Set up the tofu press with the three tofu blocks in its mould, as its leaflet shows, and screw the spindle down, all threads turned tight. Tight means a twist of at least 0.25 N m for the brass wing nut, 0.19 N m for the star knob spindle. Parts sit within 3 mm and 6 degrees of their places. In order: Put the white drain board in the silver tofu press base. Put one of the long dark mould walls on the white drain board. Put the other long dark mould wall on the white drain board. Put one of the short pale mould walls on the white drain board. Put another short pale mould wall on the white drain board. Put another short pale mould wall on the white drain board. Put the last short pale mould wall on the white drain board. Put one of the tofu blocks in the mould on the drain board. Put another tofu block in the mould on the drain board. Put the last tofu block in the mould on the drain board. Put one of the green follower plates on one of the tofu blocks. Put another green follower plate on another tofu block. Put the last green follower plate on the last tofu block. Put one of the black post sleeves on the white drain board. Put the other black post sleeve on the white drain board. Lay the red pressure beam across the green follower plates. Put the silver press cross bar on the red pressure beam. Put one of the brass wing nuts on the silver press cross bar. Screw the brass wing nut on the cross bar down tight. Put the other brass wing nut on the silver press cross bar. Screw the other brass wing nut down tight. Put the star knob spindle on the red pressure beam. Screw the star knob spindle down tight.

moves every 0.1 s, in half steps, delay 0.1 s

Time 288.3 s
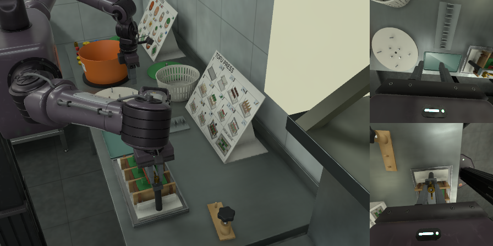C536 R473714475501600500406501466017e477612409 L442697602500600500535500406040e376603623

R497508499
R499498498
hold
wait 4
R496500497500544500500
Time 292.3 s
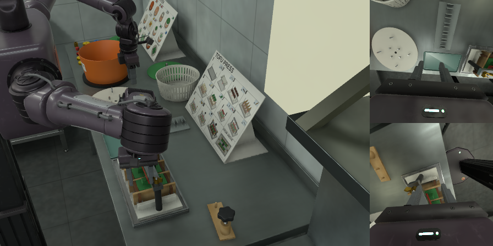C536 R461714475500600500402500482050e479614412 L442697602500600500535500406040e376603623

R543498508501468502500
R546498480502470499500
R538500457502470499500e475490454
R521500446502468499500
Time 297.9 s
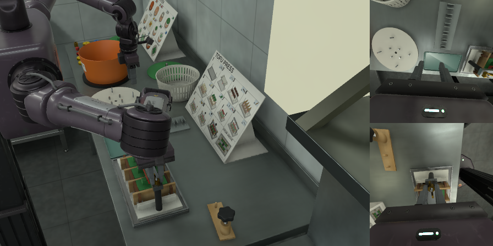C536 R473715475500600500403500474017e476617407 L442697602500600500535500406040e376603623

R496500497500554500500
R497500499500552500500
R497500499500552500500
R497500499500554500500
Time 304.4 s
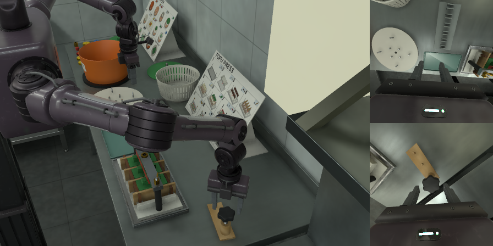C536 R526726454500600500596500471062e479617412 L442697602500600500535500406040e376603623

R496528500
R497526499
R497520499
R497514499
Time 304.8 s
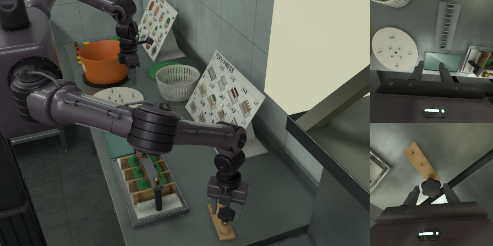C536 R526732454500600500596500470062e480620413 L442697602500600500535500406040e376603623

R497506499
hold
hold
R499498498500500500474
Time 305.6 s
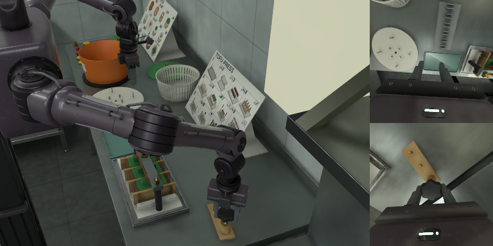C536 R526733454500600500596500471048e480620414 L442697602500600500535500406040e376603623

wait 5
R496498500
hold
hold
R497482499
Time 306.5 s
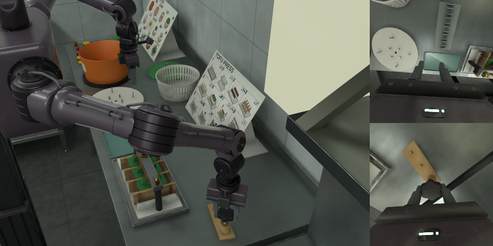C536 R525733454500600500596500471048e480620414 L442697602500600500535500406040e376603623

R497464499
R497448499
R496436500
R491430505500498500500
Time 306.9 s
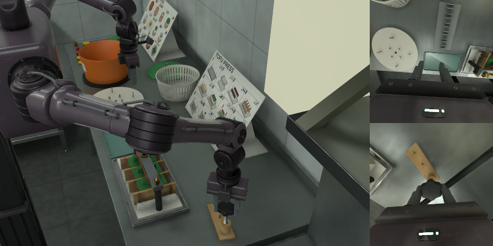C536 R525723454500600500596500471048e478615410 L442697602500600500535500406040e376603623

R482432512500496500500
R464434526498490501500
R449434541498486501500e496466502
R439436551500482500500
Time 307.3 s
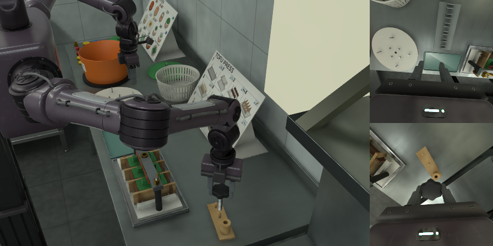C536 R518708460500600500597500477048e476609407 L442697602500600500535500406040e376603623

R429440554500480500500
R422448558500480500500
R421460564501478502500
R419474564501476502500
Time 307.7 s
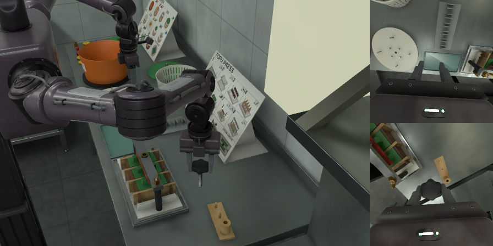C536 R502697473500600500600500493048e476604409 L442696602500600500535500406040e375603623

R418484567500476500500
R415490569500476500500e521476559
R414490567501476502500e518464570
R414488567501476502500e517472573
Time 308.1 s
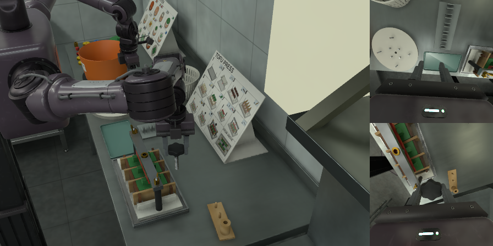C536 R484695489500600499599500512048e480599420 L442697602500600500535500406040e376603623

R414490567500476500500e517484577
R416492564500478500500e515492578
R422492558501478502500e510494577
R442498545501482502500e505496563
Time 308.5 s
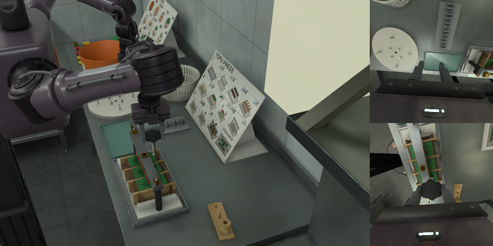C536 R466693504500600499596500530048e483596438 L442697602500600500535500406040e376603623

R462506527502490499500
R481512510502496499500
R494514501
R500514496
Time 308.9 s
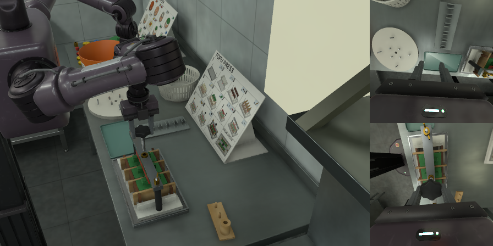C536 R461695508500600500594500534048e483597444 L442697602500600500535500406040e376603623

R500512496
hold
hold
hold
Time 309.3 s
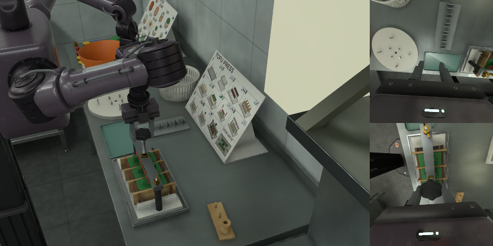C536 R461697508500600500594500534048e484598445 L442697602500600500535500406040e376603623

hold
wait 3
R500500496
hold
hold
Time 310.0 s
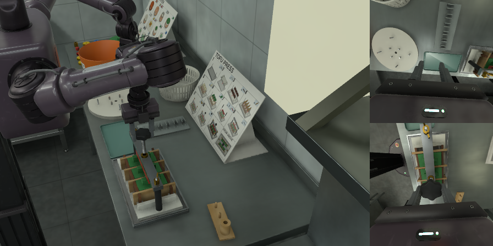C536 R461697508500600500594500534048e484598444 L442697602500600500535500406040e376603623

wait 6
R498498496
hold
R496502497
R496506497
R498508496
R498508496
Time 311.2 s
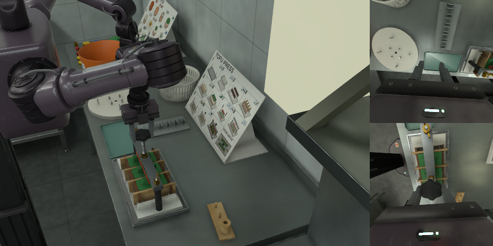C536 R461698508500600500594500534048e484599445 L442697602500600500535500406040e376603623

R498510496
R499510498
R499508498
R498508496
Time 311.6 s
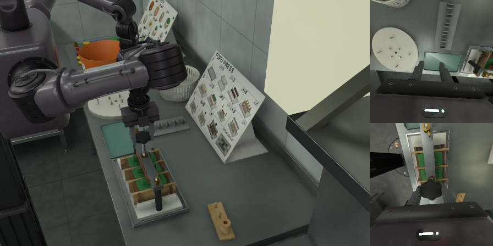C536 R461701508500600500594500534048e484600445 L442697602500600500535500406040e376603623

R498510496
R498510496
R498508496
R499508498
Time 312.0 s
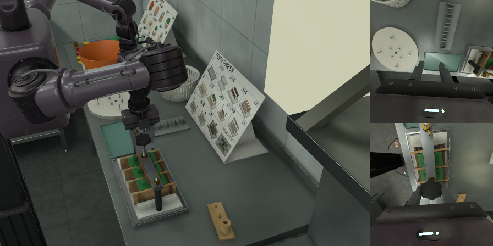C536 R461703507500600500594500534048e485601446 L442697602500600500535500406040e376603623

R499508498
R498508496
R498508496
R498510496
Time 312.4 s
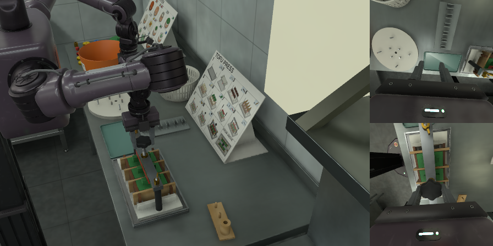C536 R461705507500600500594500534048e485603447 L442697602500600500535500406040e376603623

R499510498
R498498496
R499498498
hold
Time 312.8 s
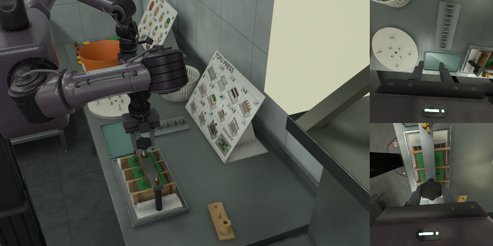C536 R461706507500600500594500534048e485603447 L442697602500600500535500406040e376603623

hold
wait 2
R499498498500544500500
R499498498500588500500
R499498498500602500500
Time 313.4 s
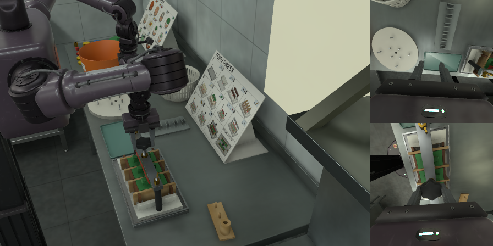C536 R461706507500600500599500512048e485606446 L442697602500600500535500406040e376603623

R499498498500602500500
R499498498500602500500e503516494
R499498498500604500500e500500500
R501498497500604500500e498492501
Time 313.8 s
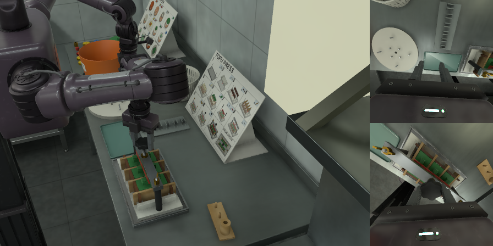C536 R460706507500600499578500438048e486609445 L442697602500600500535500406040e376603623

R501498497500602500500
R501498497500604500500e500508500
R501498497500604500500e499492503
R503498496500602500500
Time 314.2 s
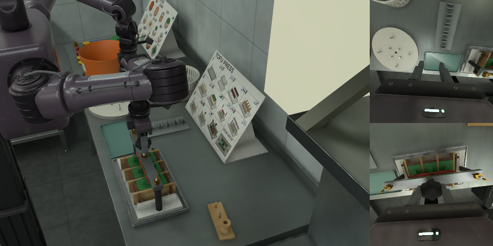C536 R460706508499600500510500401048e486608445 L442697602500600500535500406040e376603623

R503498496500602500500e502512495
R502498495500604500500e497492504
R502498495499604498500
R502498495499602498500e503508496
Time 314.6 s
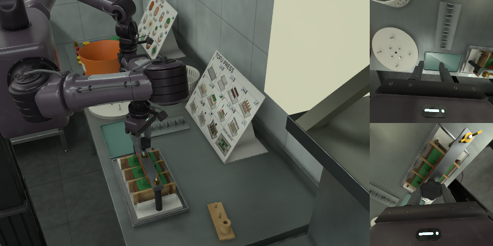C536 R460706508499600500437500422048e486609444 L442697602500600500535500406040e376603623

R502498495500604500500e500498500
R501498493500604500500e497488506
R501498493500602500500
R501498493500602500500
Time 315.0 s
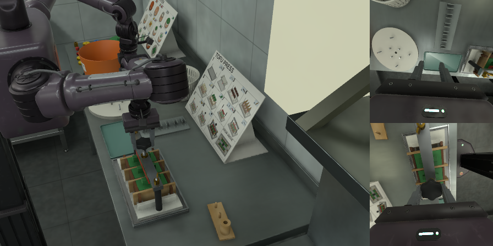C536 R461706508500600501400500490048e486609444 L442697602500600500535500406040e376603623

R499498494500604500500e498496505
R499498494500604500500e498488505
R499498494498596501511
R499498494498558501500
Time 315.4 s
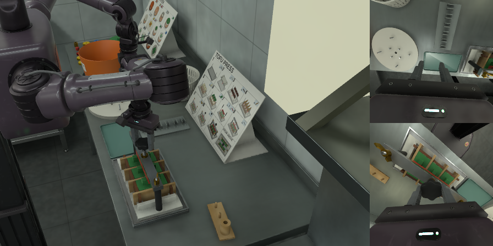C536 R461706508500600501423500564048e486610444 L442697602500600500535500406040e376603623

R497498495500520500500
hold
hold
hold
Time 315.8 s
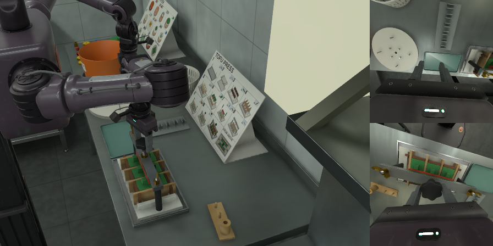C536 R461706508500600500436500576059e486611444 L442697602500600500535500406040e376603623

R498500496500490500500
R498500496500452500500e498488505
R499500498500412500500
R499498498500396500500
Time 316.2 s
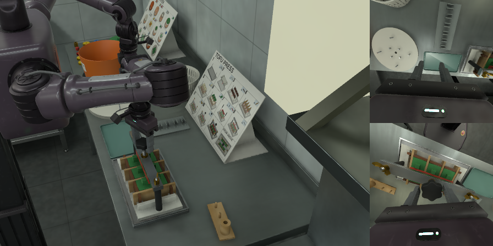C536 R461706507500600500418500558059e486608445 L442697602500600500535500406040e376603623

R498498496500392500500e496474509
R498498496500392500500
R498500496500392500500
R498500496500392500500e496478509
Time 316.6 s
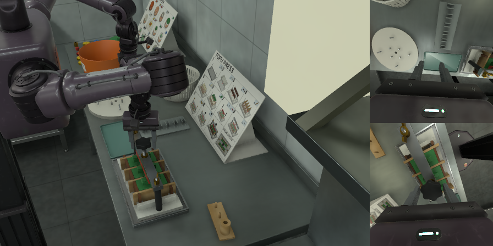C536 R461706507500600500402500479059e485604446 L442697602500600500535500406040e376603623

R499498498502392499500
R499498498502392499500
R498500496500392500500e493476513
R498500496500392500500
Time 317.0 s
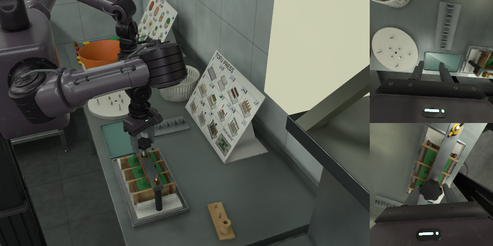C536 R461706508500600500450500414059e484598449 L442697602500600500535500406040e376603623

R499498498500392500500
R499498498500392500500e492476514
R498498496500392500500
R498498496500392500500
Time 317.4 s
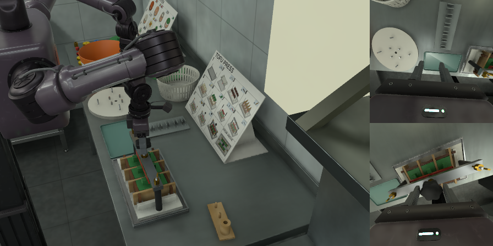C536 R461706508500600500530500405059e482593451 L442697602500600500535500406040e376603623

R498500496500392500500e490474515
R499498498500392500500
R499498498500392500500e486472517
R498500496501392502500
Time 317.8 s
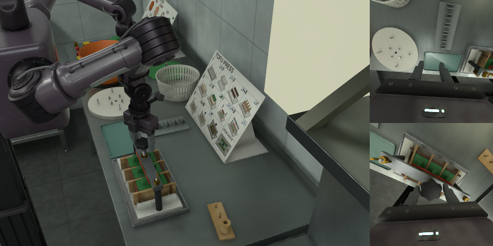C536 R461706508500600499591500458059e479587455 L442697602500600500535500406040e376603623

R498500496501392502500
R499498498500392500500
R499498498502392499500e495492507
R499498498502392499500e498498501
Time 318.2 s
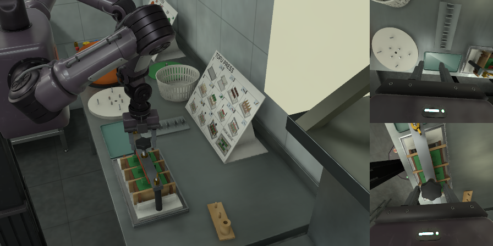C536 R461706508500600499592500539059e477583457 L442697602500600500535500406040e376603623

R498500496500392500500e502504499
R498500496500392500500
R499498498500392500500e503502501
R499498498500392500500
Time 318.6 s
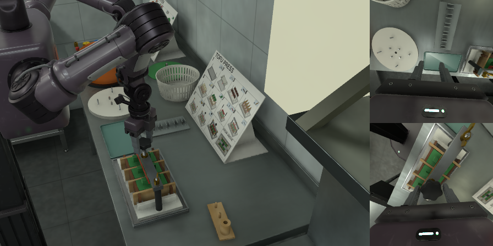C536 R461706508500600500533500594059e476583457 L442697602500600500535500406040e376603623

R498500496500400500500
R498500496500438500500
R499498498500478500500
hold
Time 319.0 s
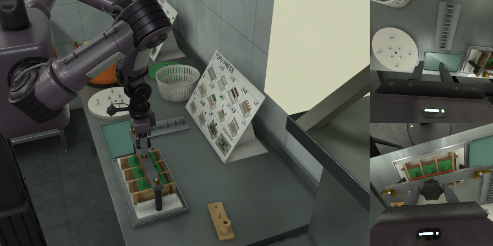C536 R461706508500600500475500597059e475581459 L442697602500600500535500406040e376603623

R500500496500500500480
hold
hold
hold
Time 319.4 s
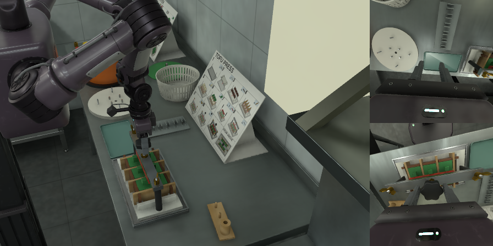C536 R461706507500600500474500597059e475581459 L442697602500600500535500406040e376603623

hold
hold
R498498496
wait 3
R498498496500546500500
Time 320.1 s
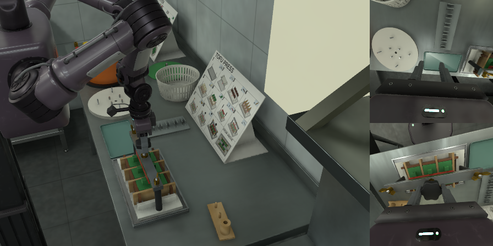C536 R461706508500600500474500597048e475581459 L442697602500600500535500406040e376603623

R498498496500592500500
R498498496500604500500
R498498496500604500500
R498498496500606500500
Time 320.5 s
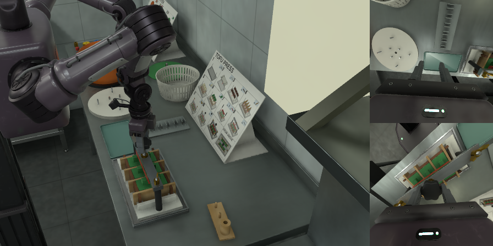C536 R461707508500600500538500593048e479586455 L442697602500600500535500406040e376603623

R498498496500608500500
R498498496500606500500e510522490
R498498496500606500500
R498498496500606500500
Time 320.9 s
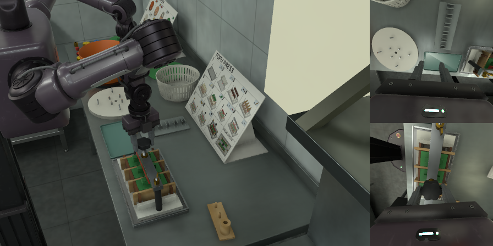C536 R461707508500600500593500536048e481592452 L442697602500600500535500406040e376603623

R498498496500606500500
R498498496500606500500e508522489
R498498496500606500500
R498498496500606500500
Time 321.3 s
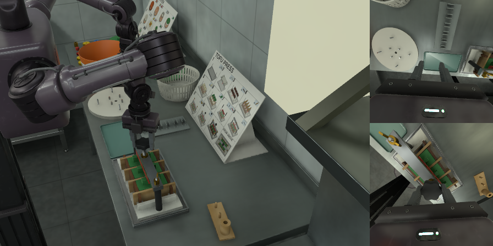C536 R461707508500600500590500457048e483598449 L442697602500600500535500406040e376603623

R500498496500606500500e508524489
R500498496500606500500
R500498496500606500500e505522493
R500498496500606500500
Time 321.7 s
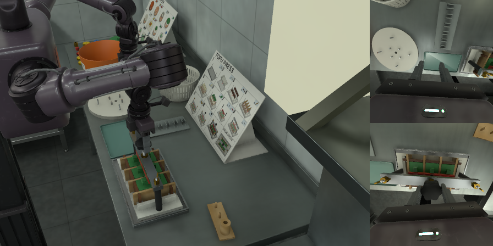C536 R461707508500600500531500405048e485603447 L442697602500600500535500406040e376603623

R500498496500606500500
R500498496500606500500e502516495
R500498496500606500500
R500498496500606500500
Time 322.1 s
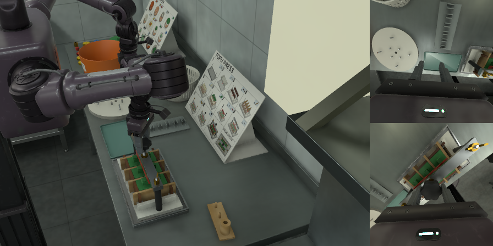C536 R461707508500600500452500412048e486607445 L442697602500600500535500406040e376603623

R500498496500606500500
R500498496500606500500e499502503
R500498496500606500500e498488505
R500498496500606500500
